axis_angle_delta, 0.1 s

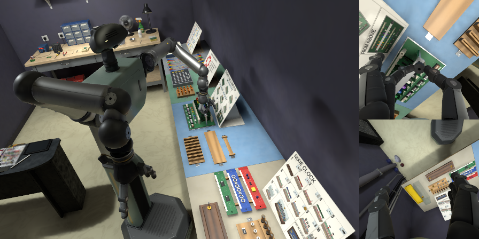R 429 -523 585, 0 0 -100, 0 100 0, 126, tips 0 -75 145, 23 74 147, 0 74 147, -23 74 147. L 324 522 139, 0 0 -100, -50 -86 0, 17, tips 0 19 144, 23 -79 145, 0 -16 146, -23 -84 143. Base. Camera 789 -895 1188, -35 73 -59, 93 34 -13

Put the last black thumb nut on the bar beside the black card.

right rotation: 0.98 0.21 0.03 0.1
left position: 0.0 0.0 -0.5; rotation: 0.63 -0.78 0.00 1.7; gripper: 0.2; thumb: 0.0 -1.5 -0.6; index: 0.0 0.0 0.0; middle: 0.0 2.3 -1.0; ring: 0.0 -0.4 -0.3
base: 0.0 0.0 0.0
